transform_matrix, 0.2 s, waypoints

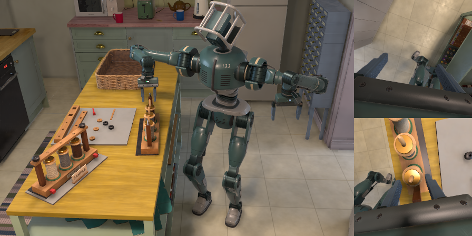R 362 -297 183, 23 13 -96, 48 -88 0, 54. L 288 441 219, 0 1 -100, 48 -87 -1, 110. Base. Camera 1911 735 1179, -75 -41 -52, -47 88 -3
right matrix: 0.847 0.479 0.232 0.362 0.461 -0.878 0.129 -0.297 0.266 -0.002 -0.964 0.183; gripper: 0.054
left matrix: 0.875 0.485 0.003 0.288 0.485 -0.875 0.011 0.441 0.008 -0.008 -1.000 0.219; gripper: 0.110
base: 0.000 0.000 0.000

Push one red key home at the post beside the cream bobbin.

right matrix: 0.886 0.393 0.248 0.364 0.376 -0.920 0.113 -0.309 0.272 -0.007 -0.962 0.204
left matrix: 0.875 0.485 0.003 0.289 0.485 -0.875 0.011 0.441 0.008 -0.008 -1.000 0.219
